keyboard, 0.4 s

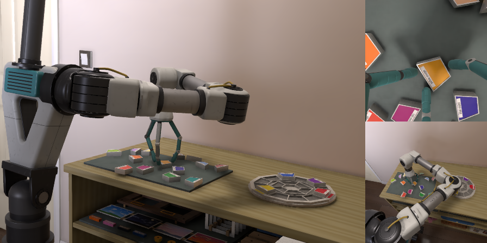R -61 460 1609, 0 100 0, 79 0 -61, 48, tips 0 -22 199, 41 23 199, -19 12 200. Base. Camera 494, 1 19 98, 100 -4 0

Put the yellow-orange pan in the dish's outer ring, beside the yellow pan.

> a1 x7 thumb 0 5 1 index -6 -3 0 middle 5 -4 1
